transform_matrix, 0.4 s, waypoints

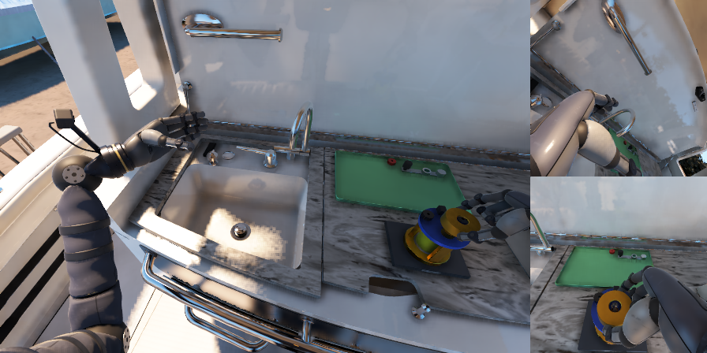R 431 -339 153, 18 51 -84, 94 -34 -1, 35, tips 15 13 124, 15 82 125, 6 45 63, -10 42 56, -22 41 51. L 520 204 256, 14 -99 7, -99 -13 7, 96, tips 15 12 123, 21 -106 124, 4 -106 125, -13 -107 122, -28 -104 102. Base. Camera 130 10 541, 69 9 -72, 12 -99 0
right matrix: 0.291 0.940 0.178 0.431 0.791 -0.342 0.508 -0.339 0.538 -0.007 -0.843 0.153; gripper: 0.035; thumb: 0.015 0.013 0.124; index: 0.015 0.082 0.125; middle: 0.006 0.045 0.063; ring: -0.010 0.042 0.056; little: -0.022 0.041 0.051
left matrix: 0.064 -0.988 0.139 0.520 0.080 -0.134 -0.988 0.204 0.995 0.075 0.071 0.256; gripper: 0.096; thumb: 0.015 0.012 0.123; index: 0.021 -0.106 0.124; middle: 0.004 -0.106 0.125; ring: -0.013 -0.107 0.122; little: -0.028 -0.104 0.102
base: 0.000 0.000 0.000

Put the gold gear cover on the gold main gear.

right matrix: 0.294 0.937 0.186 0.431 0.796 -0.348 0.495 -0.339 0.529 0.002 -0.849 0.127; gripper: 0.020; thumb: 0.016 0.029 0.122; index: 0.016 0.067 0.123; little: -0.021 0.041 0.052
left matrix: 0.063 -0.987 0.147 0.519 0.081 -0.142 -0.987 0.204 0.995 0.074 0.071 0.256
base: 0.000 0.000 -0.001
